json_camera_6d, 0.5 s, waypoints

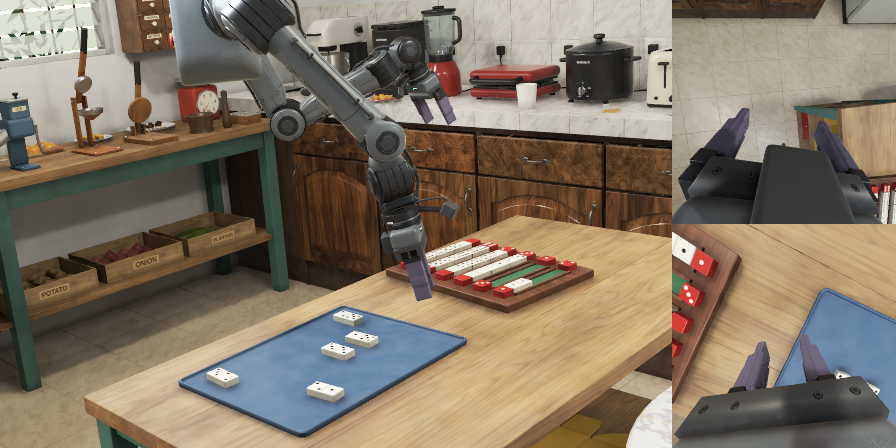R 158 114 1566, 30 93 22, -16 28 -95, 44. L 279 -287 2365, 47 80 37, 48 12 -87, 94. Base. Camera 1434, -8 -96 -27
{"right": {"position": [0.158, 0.114, 1.566], "rotation": [0.939, -0.248, -0.236, -0.165, 0.278, -0.946], "gripper": 0.044}, "left": {"position": [0.279, -0.287, 2.365], "rotation": [0.744, -0.583, 0.326, 0.477, 0.122, -0.870], "gripper": 0.094}, "base": [0.000, 0.000, 0.000]}

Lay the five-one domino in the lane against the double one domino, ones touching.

{"right": {"position": [0.041, 0.166, 1.515], "rotation": [0.693, -0.179, -0.699, -0.653, 0.255, -0.713], "gripper": 0.044}, "left": {"position": [0.279, -0.287, 2.365], "rotation": [0.744, -0.584, 0.326, 0.478, 0.123, -0.870], "gripper": 0.094}, "base": [0.000, 0.000, 0.000]}
